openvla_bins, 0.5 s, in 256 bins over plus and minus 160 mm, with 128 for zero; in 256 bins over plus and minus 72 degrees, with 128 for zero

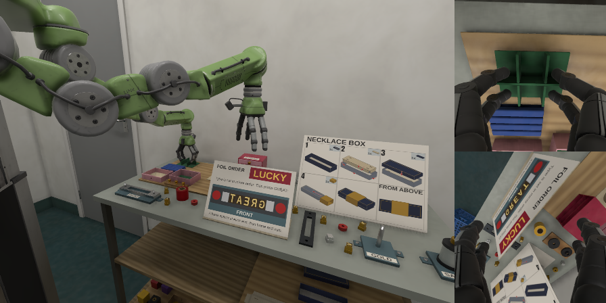R 80 -34 744, -1 96 28, -29 -27 92, 126, tips 18 -74 147, 18 74 147, -18 74 147, -18 -74 147. L -238 46 1302, -1 96 28, 91 13 -38, 57, tips 18 37 146, 18 -37 146, -18 -37 146, -18 36 146. Base. Camera 456, 1 -96 -28

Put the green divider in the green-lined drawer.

128 128 128 128 128 128 255 128 128 128 128 128 128 128 128 128 128 128 128 129 132 129 128 128 128 52 128 120 127 128 136 127 128 136 127 128 119 127 128 128 128
